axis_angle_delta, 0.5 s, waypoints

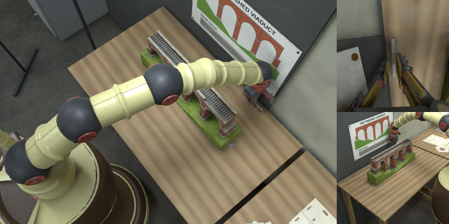R 835 -191 46, 18 0 -98, -98 3 -18, 17. Base. Camera 223 -429 1298, 22 31 -93, 78 -63 -3

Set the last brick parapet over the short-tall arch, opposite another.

position: 0.0 0.0 -1.4
base: 0.0 0.0 0.0
